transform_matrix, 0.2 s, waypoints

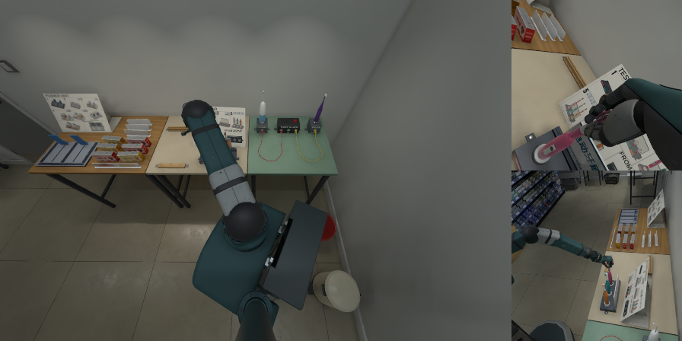R 647 -425 262, 6 -3 -100, 79 -61 6, 0, tips 15 40 124, 24 56 125, 6 50 125. Base. Head -64 57. Camera -29 110 1055, 24 -48 -84, -90 -44 0
matrix: 0.613 0.788 0.056 0.647 0.790 -0.612 -0.030 -0.425 0.011 0.063 -0.998 0.262; gripper: 0.000; thumb: 0.015 0.040 0.124; index: 0.024 0.056 0.125; middle: 0.006 0.050 0.125
base: 0.000 0.000 0.000
head: -1.114 1.002

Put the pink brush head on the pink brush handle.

matrix: 0.614 0.787 0.055 0.647 0.789 -0.613 -0.032 -0.424 0.009 0.063 -0.998 0.253; thumb: 0.016 0.044 0.123; index: 0.023 0.052 0.125; middle: 0.006 0.049 0.124
